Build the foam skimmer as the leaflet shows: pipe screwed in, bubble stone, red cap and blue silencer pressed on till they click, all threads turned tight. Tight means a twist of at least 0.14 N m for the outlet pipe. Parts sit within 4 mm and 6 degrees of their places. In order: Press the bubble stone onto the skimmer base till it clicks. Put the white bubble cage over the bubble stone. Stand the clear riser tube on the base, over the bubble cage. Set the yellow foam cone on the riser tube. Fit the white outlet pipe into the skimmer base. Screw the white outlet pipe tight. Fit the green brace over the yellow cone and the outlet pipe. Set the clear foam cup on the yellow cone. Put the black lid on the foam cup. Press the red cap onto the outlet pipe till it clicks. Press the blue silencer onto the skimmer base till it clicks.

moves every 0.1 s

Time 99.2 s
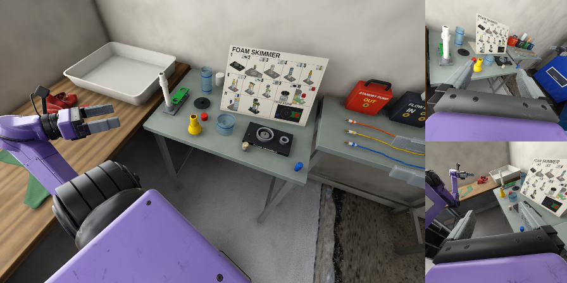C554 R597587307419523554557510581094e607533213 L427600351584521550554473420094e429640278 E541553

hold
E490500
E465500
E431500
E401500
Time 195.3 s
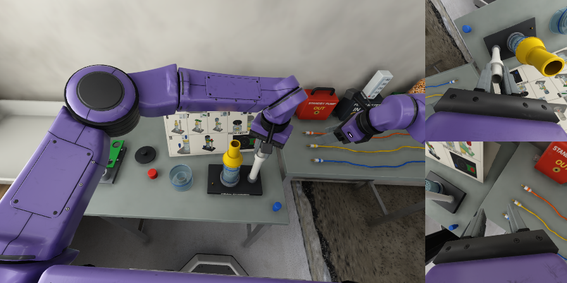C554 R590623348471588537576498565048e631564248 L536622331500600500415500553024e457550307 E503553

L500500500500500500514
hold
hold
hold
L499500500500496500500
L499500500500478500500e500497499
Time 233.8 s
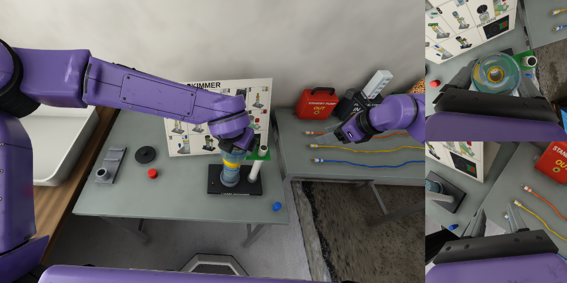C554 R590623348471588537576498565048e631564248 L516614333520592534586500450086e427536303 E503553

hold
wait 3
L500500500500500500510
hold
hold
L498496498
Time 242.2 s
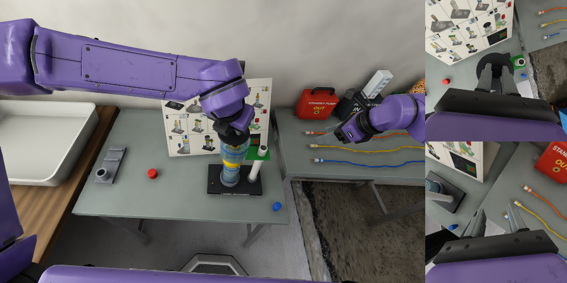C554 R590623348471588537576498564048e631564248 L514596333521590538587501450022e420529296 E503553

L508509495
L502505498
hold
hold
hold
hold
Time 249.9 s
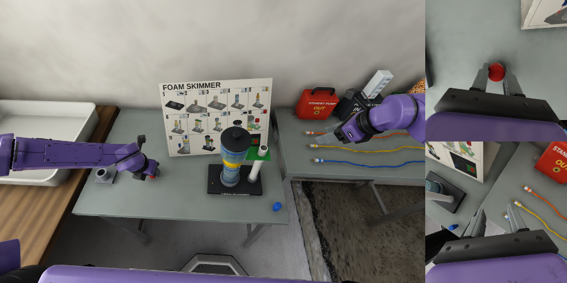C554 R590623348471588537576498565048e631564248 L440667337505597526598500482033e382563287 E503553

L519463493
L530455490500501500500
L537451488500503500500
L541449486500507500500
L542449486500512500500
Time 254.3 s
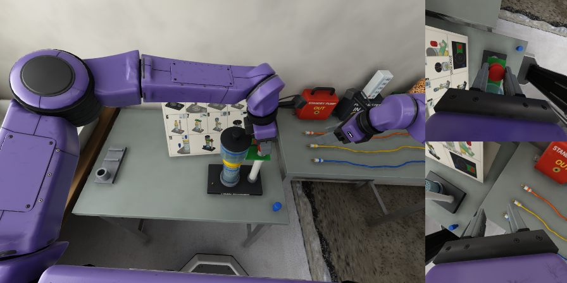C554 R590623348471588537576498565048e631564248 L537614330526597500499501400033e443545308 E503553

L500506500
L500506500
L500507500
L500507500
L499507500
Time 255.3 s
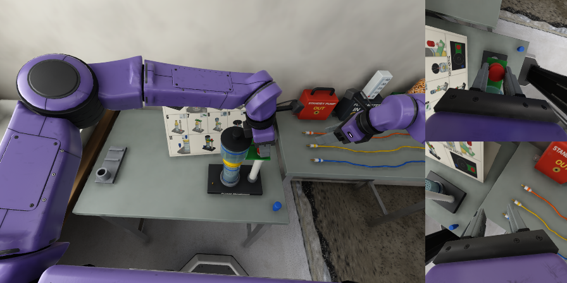C554 R590623348471588537576498564048e631564249 L537617331526596501499501400033e443547309 E503553

L500516500499500501500
L500518500
L501501502500500500500
L500501501
hold
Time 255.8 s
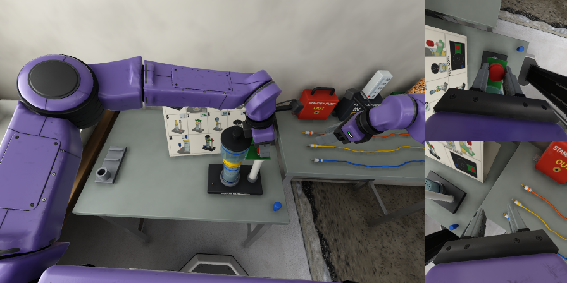C554 R590623348471588537576498564048e631564249 L537617331527596500500500400033e443547309 E503553

hold
hold
hold
L500501500500500501500
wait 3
L500499500
L500498500
hold
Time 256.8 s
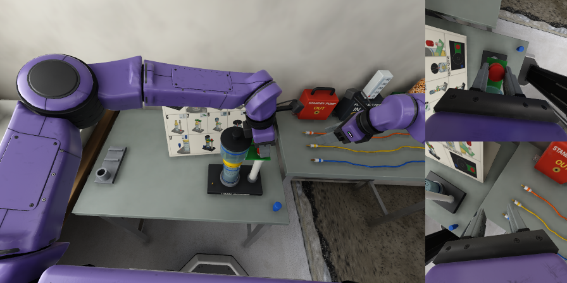C554 R590623348471588537576498565048e631564248 L537617330526596500500500400033e443547309 E503553

hold
hold
hold
hold
L500500500500500500500
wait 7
L500500500500500500517
hold
hold
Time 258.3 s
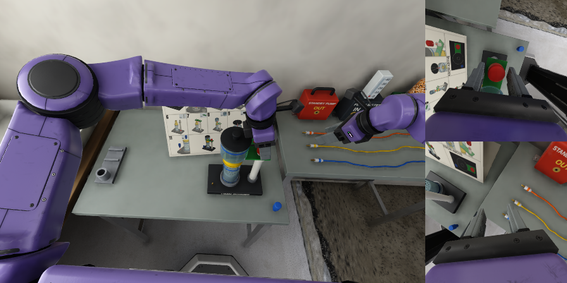C554 R590623348471588537576498565048e631564248 L537617331526597500500500400050e443547309 E503553

hold
L499498500
L498492499
L497484499500501500500
L498476495501503501500
L500472491503507501500
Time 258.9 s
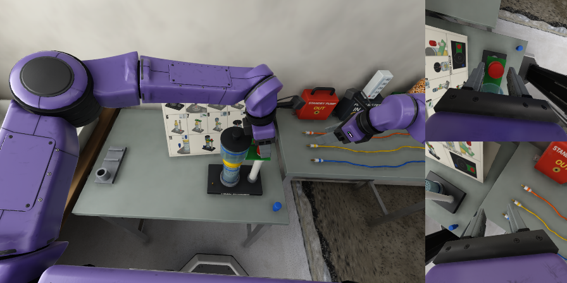C554 R590623348471588537576498565048e631564248 L536613330526597500498500400050e442545308 E503553

L504477486505513502500
L507485483507518502500
L509491483508521502500
L509494484508522502500
L507496486508523502500
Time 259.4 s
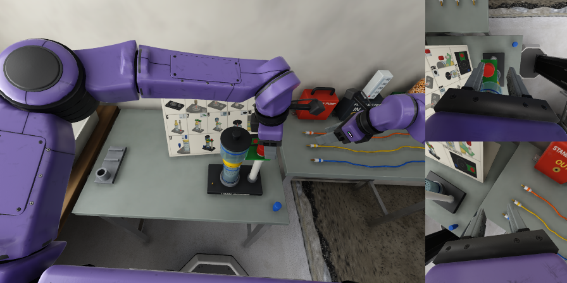C554 R590623348471588537576498565048e631564248 L539606324524597503474510404050e444540306 E503553

L506498487508523502500
L506501488509523502500
L505504489509522502500
L505508490509522502500
L504510492508522502500
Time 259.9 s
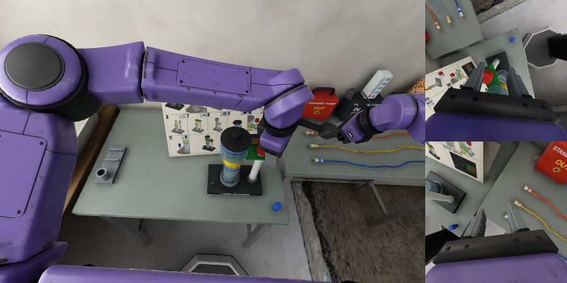C554 R590623348471588537576498565048e631564248 L541607319523597508444520420050e447539305 E503553

L503512492508523503500
L502513493508523503500
L502513494508523502500
L502514495508522502500
L502514495509522502500
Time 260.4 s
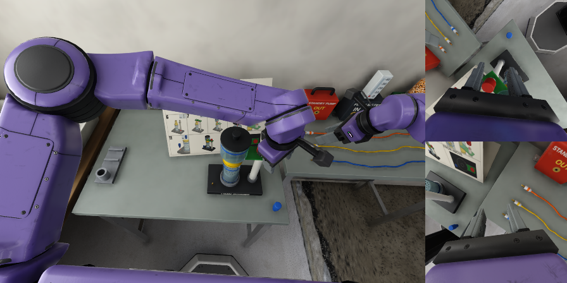C554 R590623348471588537576498565048e631564248 L542612316522597512420525446050e448540305 E503553

L502513495509522502500
L502513495509522502500
L502513495508522502500e504499499
L502514495508523502500
L502513495508523502500
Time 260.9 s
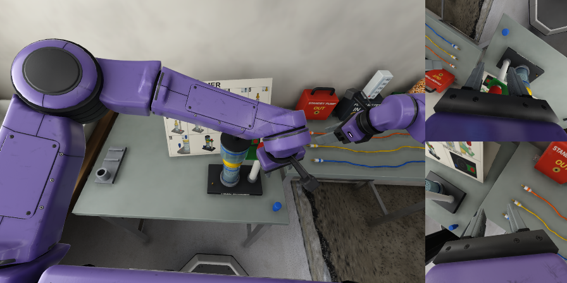C554 R590623348471588537576498565048e631564248 L543618314524596517406528478050e450540305 E503553

L503513495509523502500
L503513494509522502500
L502514494509522503500
L502513494508522502500
L502513494508523502500
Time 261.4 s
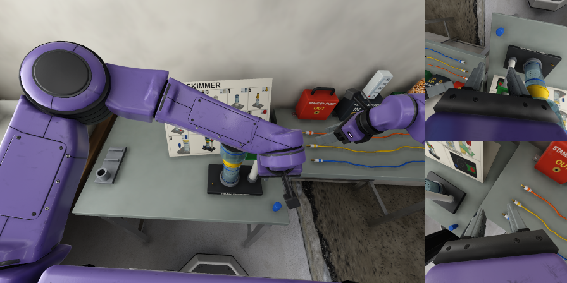C554 R590623348471588537576498565048e631564248 L545624312527594520404525513050e452541305 E503553

L503513495508523502500
L503514495509522502500
L502514494509522502500
L502513494508522502500
L502513494508522503500
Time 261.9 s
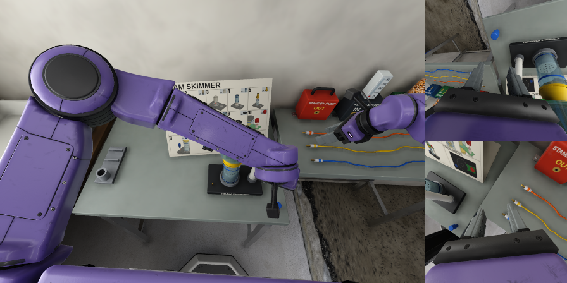C554 R590623348471588537576498565048e631564248 L546630309531592522413518547050e453542305 E503553

L502513494508522503500
L503514493509523502500
L503514493509523502500
L503516493509523502500
L503519491508522502500
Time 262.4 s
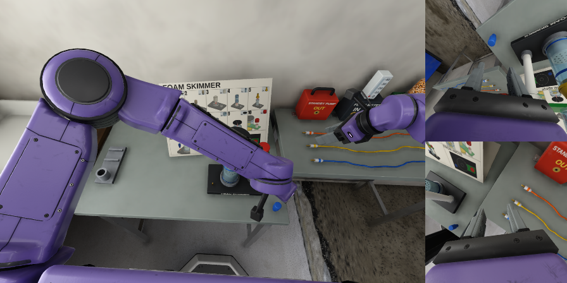C554 R590623348471588537576498565048e631564248 L547636307536591523434508574050e456543305 E503553

L503526488508521502500
L505536485506515501500
L506542483504509501500
L507538487
L506527494500502500500e513521502
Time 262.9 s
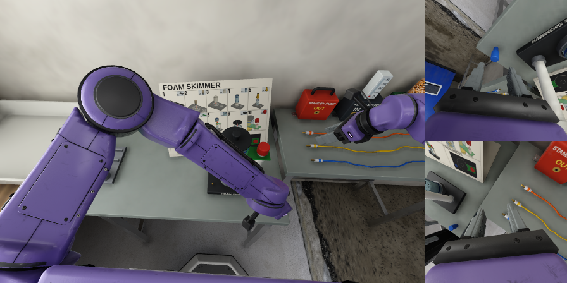C554 R590623348471588537576498564048e631564248 L549650301538590522450500587050e464549304 E503553

L504515499e504515503
Le500510503
hold
hold
hold
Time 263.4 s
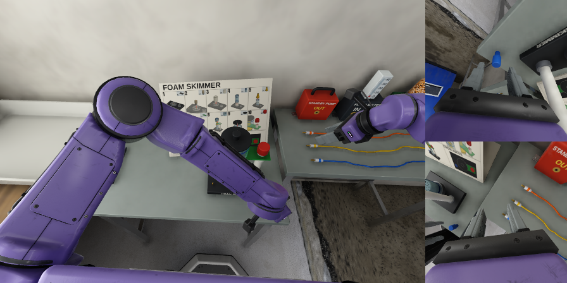C554 R590623348471588537576498564048e631564248 L550654301539590521451500587050e465553305 E503553

hold
hold
L501504501
L503509502e501513503
L507519504e502528506
L510526506500499501500e502539507
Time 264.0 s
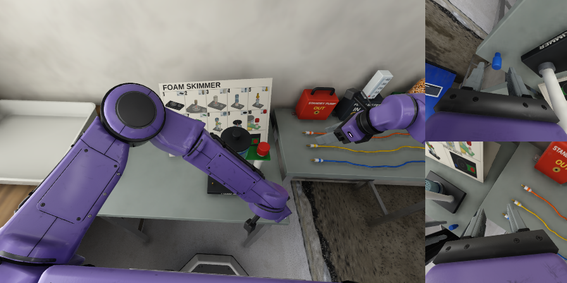C554 R590623348471588537576498565048e631564248 L552658302539590521451500587050e465557306 E503553

L510526507e505537504
L509523506e504532502
L507517504e500526502
L504512502e498520502
L502507502
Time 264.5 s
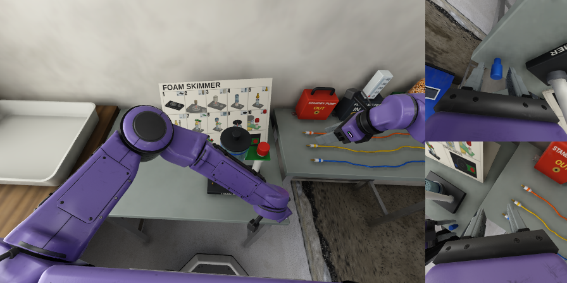C554 R590623348471588537576498565048e631564248 L555666303538590522450500587050e466570308 E503553

hold
hold
hold
L500500499500500500460
L500500499500500500460
L500500499500500500461
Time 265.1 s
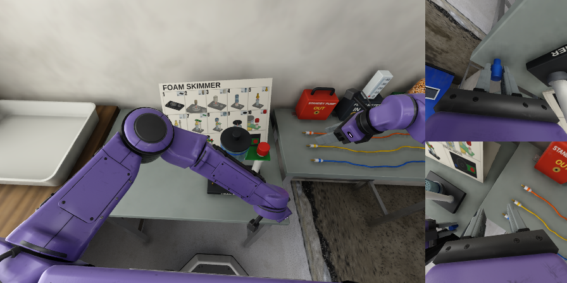C554 R590623348471588537576498565048e631564248 L555667304538590522450500587022e466572308 E503553

hold
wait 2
L499494500
L496488501
L482484503500499500500
L465485506500497500500
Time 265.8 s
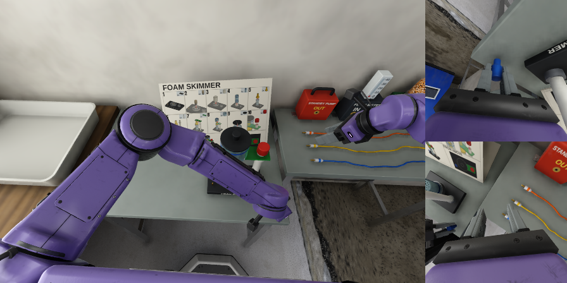C554 R590623348471588537576498565048e631564248 L554664304538590522450500587022e464569308 E503553

L449488507500494500500
L438491507500491500500e451483511
L433491506500489500500
L431491505500488500500
L431490506500487500500
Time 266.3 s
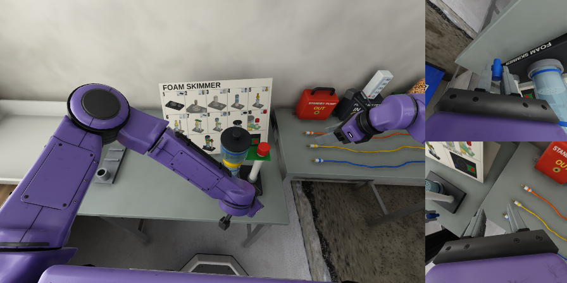C554 R590623348471588537576498565048e631564248 L529659307535590527440500580022e444561312 E503553

L433490508500487501500e445483497
L439489520500487501500e447485493
L447489533500487501500e449486491
L458490543500490500500
L468494544500492500500
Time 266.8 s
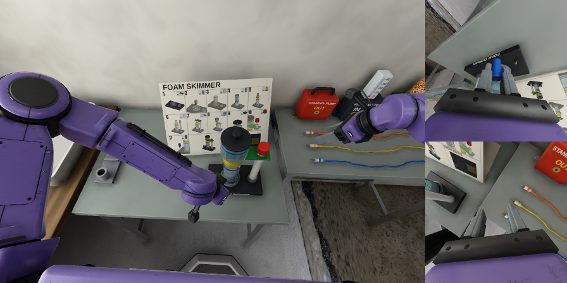C554 R590623348471588537576498565048e631564248 L505654316530590532426500568022e422555310 E503553

L480501534
L488506521
L495506509
L498504504
hold
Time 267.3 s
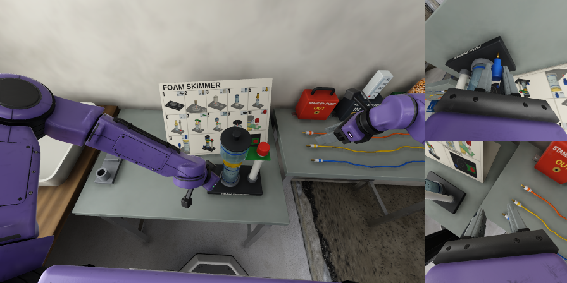C554 R590623348471588537576498565048e631564248 L499656325529590534424500565022e417555308 E503553

hold
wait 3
L500501499
L500503499
L501505499
L501507500
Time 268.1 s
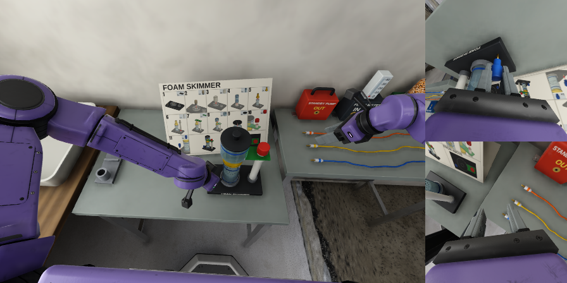C554 R590623348471588537576498565048e631564248 L500657325529590534424500565022e418555309 E503553

L500507500
L500507500
L500507500
L500507500
L500507500
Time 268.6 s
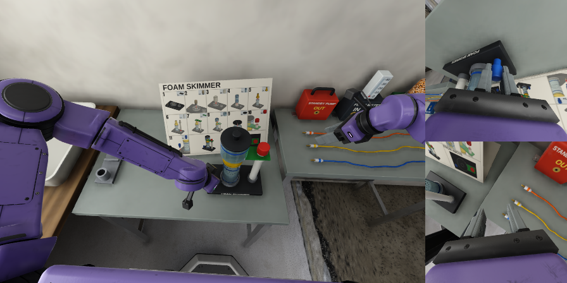C554 R590623348471588537576498565048e631564248 L500660325529590534424500565022e419558310 E503553

L500507500
L500507499
L500507499
L500507499
L500510500
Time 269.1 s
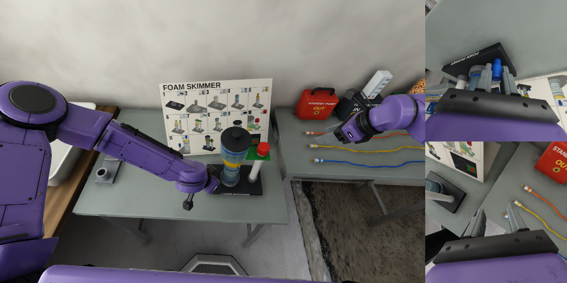C554 R590623348471588537576498564048e631564249 L500662326529589534424499565022e419559311 E503553

L500512500
L500514500
L500516500
L500501501
hold
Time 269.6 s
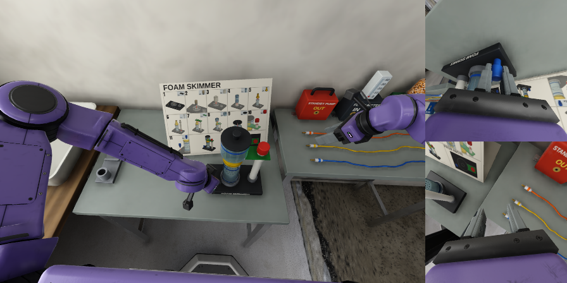C554 R590623348471588537576498564048e631564249 L500662326529590534424500565022e419559311 E503553

hold
hold
hold
hold
L500499499
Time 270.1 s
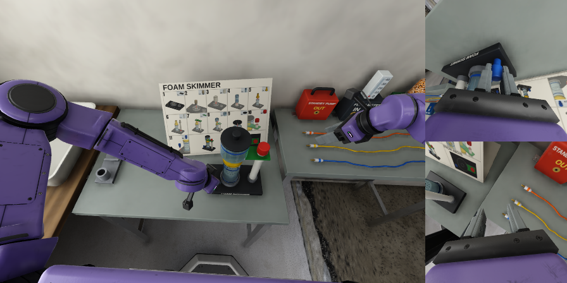C554 R590623348471588537576498565048e631564248 L500662326528590534424500565022e420558310 E503553

L500498499
hold
hold
hold
L500500499
hold
hold
hold
L500500500
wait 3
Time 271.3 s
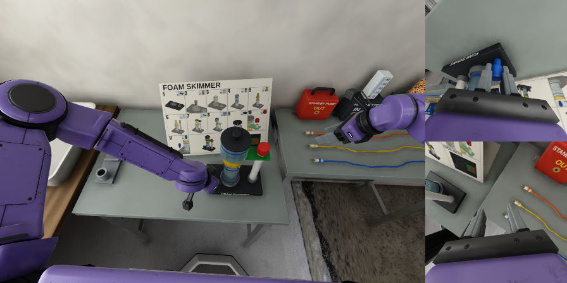C554 R590623348471588537576498565048e631564248 L500662325528590534424500565022e419558310 E503553

L500500500500500500518
hold
hold
hold
L499498499
L498493497
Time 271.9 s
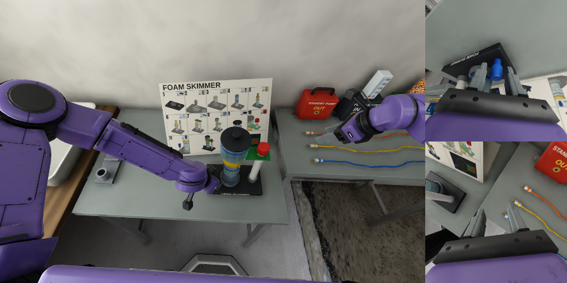C554 R590623348471588537576498565048e631564248 L499661325528590534424500565040e419558310 E503553

L496486495
L492477493
L486471493
L473468501
L460468510e458474473
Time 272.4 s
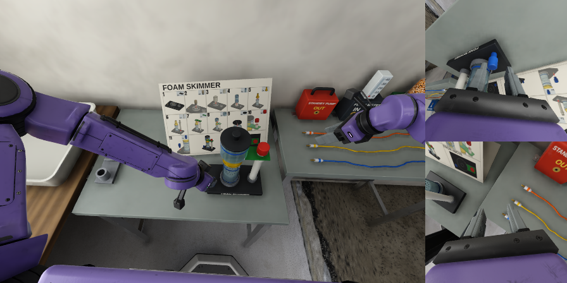C554 R590623348471588537576498565048e631564248 L493651324528590534424500565040e413550306 E503553

L451470518e451477467
L448473522e451481463
L450476522e457484463
L455479520e465488466
L466484515e475492473
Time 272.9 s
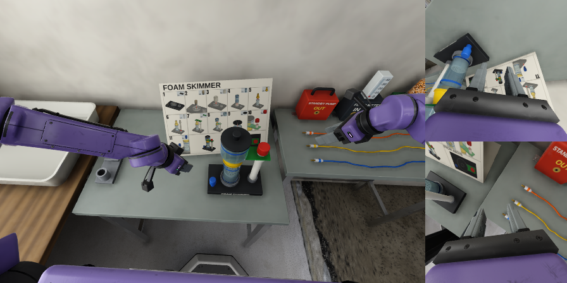C554 R590623348471588537576498565048e631564248 L473640332529590534424500565040e394542291 E503553

L477489511e484495482
L487494506e492497490
Le497499496
hold
hold
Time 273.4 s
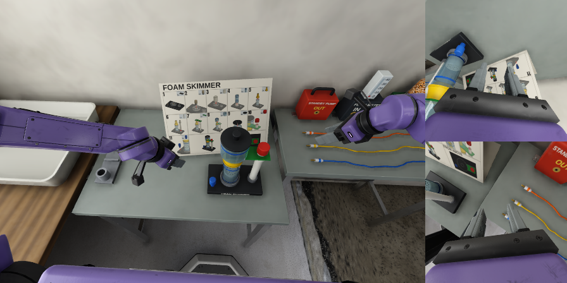C554 R590623348471588537576498565048e631564248 L468638334529590534424500565040e390541286 E503553

hold
hold
hold
hold
hold
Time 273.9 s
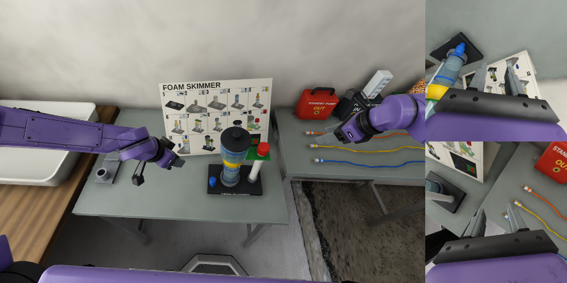C554 R590623348471588537576498565048e631564248 L468638334528590534424500565040e390541286 E503553

hold
L500500500
done
